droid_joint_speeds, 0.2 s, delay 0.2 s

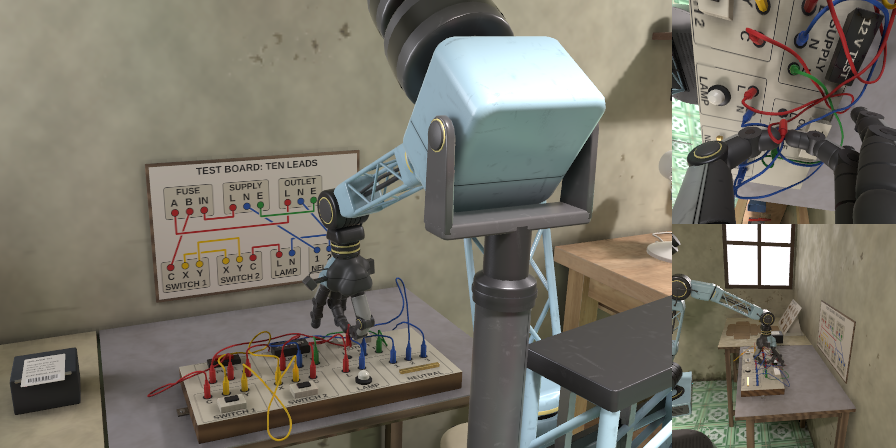R joints 15 9 11 108 -5 63 0, 606 -59 916, -1 -5 -100, 100 -2 0, 4, tips 0 -16 159, 30 96 176, 0 12 161, -30 95 176. Torso joints 239. Camera -469 645 1519, 82 -51 -27, -53 -85 0

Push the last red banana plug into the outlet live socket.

[0.00, 0.04, 0.00, 0.01, 0.00, -0.04, -0.01, 1.00, 0.000, 0.000, 0.000, 0.000, 0.000, 0.000, 0.000, 0.000, 0.000, 0.000, 0.000, 0.000, 0.000]
